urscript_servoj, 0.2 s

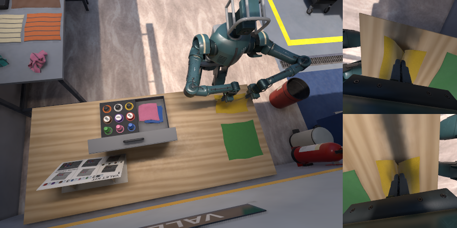R joints 85 23 -91 115 85 -89 1, 354 -32 85, 0 0 -100, -100 -1 0, 2. L joints 104 49 -111 126 91 -76 -14, 355 172 86, 0 0 -100, 100 0 0, 2. Torso joints 368. Base. Camera 797 -637 1287, -30 14 -94, 16 98 10
servoj([1.4910, 0.4077, -1.5875, 2.0017, 1.4856, -1.5539, 0.0185]) # right
rq_move(250) # right
servoj([1.8078, 0.8476, -1.9424, 2.2013, 1.5885, -1.3239, -0.2502]) # left
rq_move(250) # left
set_torso([0.368])
set_base([0.000, 0.000, 0.0000])

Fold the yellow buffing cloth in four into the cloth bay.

servoj([1.5277, 0.4076, -1.5460, 2.0233, 1.5421, -1.5920, 0.0384]) # right
rq_move(247) # right
servoj([1.8527, 0.8622, -1.9030, 2.2251, 1.6525, -1.3703, -0.2491]) # left
rq_move(248) # left
set_base([0.000, 0.000, -0.0001])
